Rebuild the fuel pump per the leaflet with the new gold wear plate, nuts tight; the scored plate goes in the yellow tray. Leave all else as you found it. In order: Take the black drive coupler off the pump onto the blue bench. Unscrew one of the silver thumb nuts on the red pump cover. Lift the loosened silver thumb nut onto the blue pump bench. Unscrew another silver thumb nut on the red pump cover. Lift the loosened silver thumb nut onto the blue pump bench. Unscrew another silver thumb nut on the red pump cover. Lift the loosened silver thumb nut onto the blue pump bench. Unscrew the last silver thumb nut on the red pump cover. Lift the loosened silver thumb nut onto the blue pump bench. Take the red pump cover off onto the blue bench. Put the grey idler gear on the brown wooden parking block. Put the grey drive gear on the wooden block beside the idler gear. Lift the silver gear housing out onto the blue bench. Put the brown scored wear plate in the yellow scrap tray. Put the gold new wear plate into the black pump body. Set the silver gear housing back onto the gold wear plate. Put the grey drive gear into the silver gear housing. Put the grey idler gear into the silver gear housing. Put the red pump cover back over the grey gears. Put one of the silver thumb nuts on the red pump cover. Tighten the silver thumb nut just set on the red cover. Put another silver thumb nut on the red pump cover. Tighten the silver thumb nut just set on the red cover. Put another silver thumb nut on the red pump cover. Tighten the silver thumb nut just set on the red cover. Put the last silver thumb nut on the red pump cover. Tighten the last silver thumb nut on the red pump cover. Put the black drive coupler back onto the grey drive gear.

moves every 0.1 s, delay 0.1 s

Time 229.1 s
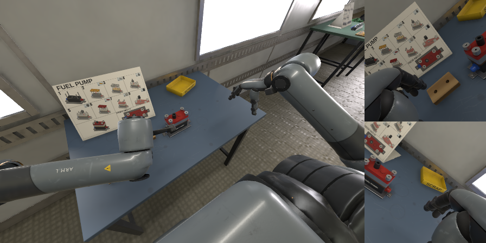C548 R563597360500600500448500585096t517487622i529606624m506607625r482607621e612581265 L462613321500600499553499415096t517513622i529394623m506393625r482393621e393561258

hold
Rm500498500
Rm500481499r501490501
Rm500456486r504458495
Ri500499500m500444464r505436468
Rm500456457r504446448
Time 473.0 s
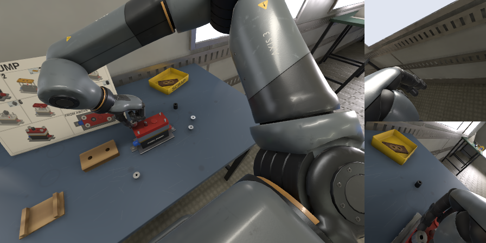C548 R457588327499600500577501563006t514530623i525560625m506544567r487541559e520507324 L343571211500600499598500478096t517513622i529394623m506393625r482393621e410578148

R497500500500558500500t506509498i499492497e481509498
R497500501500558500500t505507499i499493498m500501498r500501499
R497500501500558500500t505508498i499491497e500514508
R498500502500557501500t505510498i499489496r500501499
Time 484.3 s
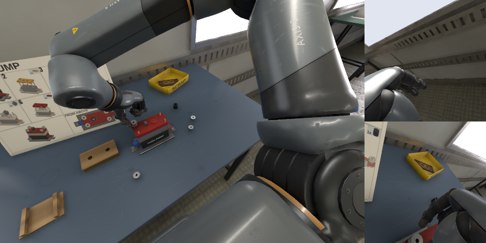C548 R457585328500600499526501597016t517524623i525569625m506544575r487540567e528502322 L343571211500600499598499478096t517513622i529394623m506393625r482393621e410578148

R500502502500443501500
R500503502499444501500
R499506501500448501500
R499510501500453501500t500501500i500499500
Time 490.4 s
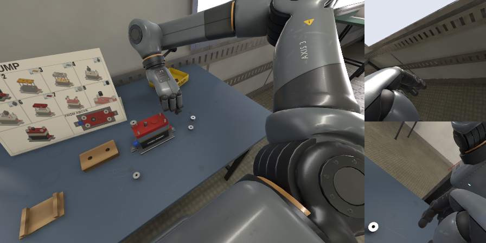C548 R491582338498600500561501421016t516524623i526569625m506544575r487540566e553516331 L343571211500600499598500478096t517513622i529394623m506393625r482393621e410578148

R531528507501451499500
R526538506501458499500
R519543505500469499500
R512541503500481499500e500507504
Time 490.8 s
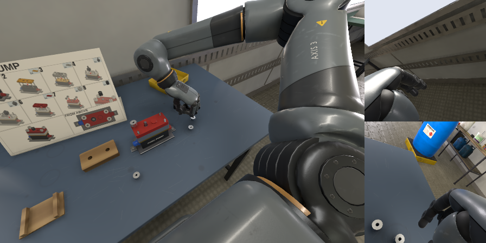C548 R504593341499600500598501482016t516524623i526569625m506544575r487540566e559517330 L343571211500600499598500478096t517513622i529394623m506393625r482393621e409578148

R507533501501489499500
R503522500501494500500
R502511500
R501504500500499500500
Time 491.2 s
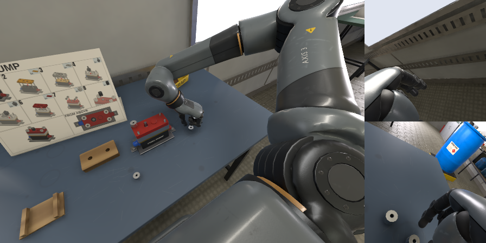C548 R508607342500600500600500502016t516524623i526569625m506544575r487540566e558520331 L343571211500600499598500478096t517513622i529394623m506393625r482393621e410578148

hold
hold
R500502499500501500500
R500505498
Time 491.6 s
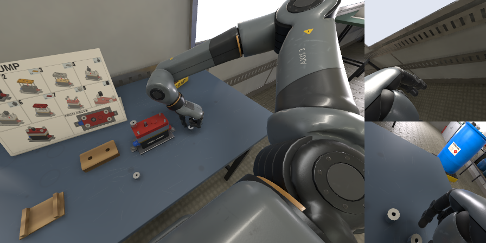C548 R508608342500600500600500503016t516524623i526569625m506544575r487540566e558520332 L343571211500600499598500478096t517513622i529394623m506393625r482393621e410578148

R500509499
R500511500t501502500i500497500
R500509500t500508500i499495500
R501505500t500509500i499495500
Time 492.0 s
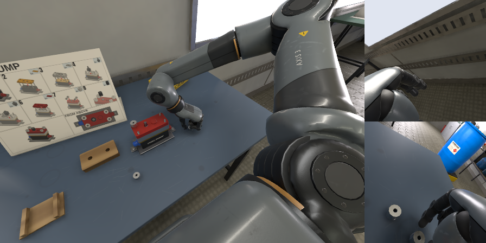C548 R508612342500600500600500502016t516524623i525569625m506544575r487540566e557522333 L343571211500600499598500478096t517513622i529394623m506393625r482393621e410578148

R501502500t500504500i499494500
Ri499494500
Rt501504499i499493498m500500499
Rt502513496i499487495m500500497r500500497
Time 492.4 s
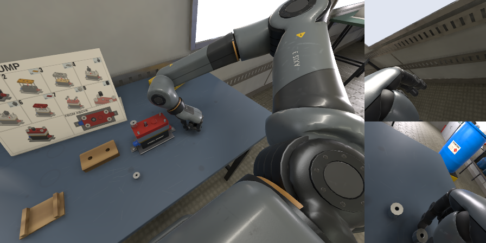C548 R508613342500600500600500502008t516529623i525563626m506544575r487540566e556522333 L343571211500600499598500478096t517513622i529394623m506393625r482393621e410578148

Rt503520493i499483492
Ri499484493m500500497r500500497
R500498500t503519494i498482493m500500497r500500497
R500491500500499500500m500500497r500500497
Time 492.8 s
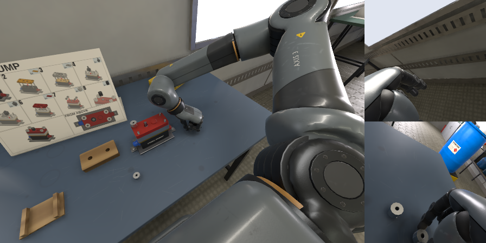C548 R508613342500600500600500502005t515532622i525562624m506544572r487540564e556522333 L343571211500600499598500478096t517513622i529394623m506393625r482393621e410578148

R499480500500498500500m500500497
R498466499500495500500t505518495m500500497r500500497
R496455499500489500500
R493457497500480500500t506518495m500500497r500501497e509481487
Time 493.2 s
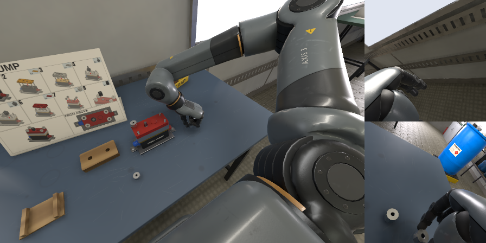C548 R507605341499600500600501506004t514532623i525562625m506544568r487540560e559519331 L343571211500600499598500478096t517513622i529394623m506393625r482393621e410578148

R490465497500470500500
R486474496500459500500
R483480495500451500500m500501498r500501499
R482482494501447500500e520493486
